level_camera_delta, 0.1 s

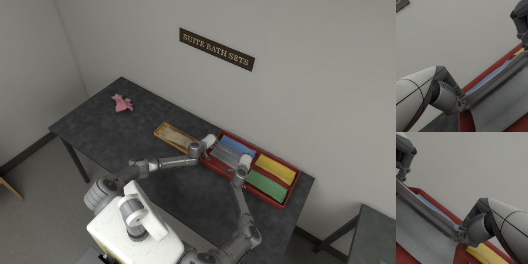R 369 1352 905, 23 85 48, 37 -53 77, 0, tips 17 39 136, 18 56 136, 7 48 68, -11 47 60. L 195 1353 1028, 35 85 39, -57 52 -64, 0, tips 17 -39 135, 18 -56 136, 7 -48 68, -11 -46 60. Base. Camera 1433, 4 77 64, 100 -6 0

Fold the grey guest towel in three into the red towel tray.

R491516487502500499500t503527490i504476490m500499501r500499500 L491516488502500498500t503474490i505524489m500500500r500500500 B500500500
